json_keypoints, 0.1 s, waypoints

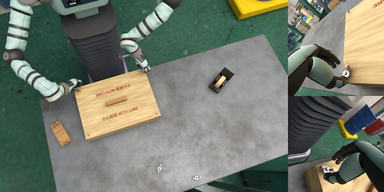R 441 -176 966, 0 0 -100, -56 83 0, 33, tips 13 17 105, 17 62 105, 3 62 105. L 443 209 965, 0 0 -100, -81 -58 0, 33, tips 13 -16 104, 18 -62 105, 3 -62 105. Base. Camera 945 44 2091, -29 10 -95, 31 95 1
{"right": {"points": [441.0, -175.5, 1085.5, 455.9, -197.7, 965.6, 426.3, -154.0, 965.4], "thumb": [12.9, 16.7, 104.7], "index": [17.2, 62.4, 105.3], "middle": [3.4, 61.7, 105.4]}, "left": {"points": [443.2, 208.5, 1085.3, 421.6, 193.5, 965.2, 464.6, 224.4, 965.3], "thumb": [12.5, -16.5, 104.4], "index": [17.8, -61.7, 105.1], "middle": [3.4, -62.3, 104.9]}, "base": [0.0, 0.0, 0.000]}

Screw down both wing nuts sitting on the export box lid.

{"right": {"points": [441.2, -175.5, 1072.2, 456.0, -197.9, 952.3, 426.5, -153.7, 952.1], "thumb": [13.1, 16.3, 104.7], "index": [17.2, 62.6, 105.3], "middle": [3.4, 61.9, 105.5]}, "left": {"points": [443.2, 208.6, 1071.5, 421.6, 193.5, 951.5, 464.7, 224.5, 951.6], "thumb": [12.4, -16.2, 104.4], "index": [17.8, -61.1, 105.2], "middle": [4.2, -62.7, 104.9]}, "base": [0.3, 0.0, 0.000]}
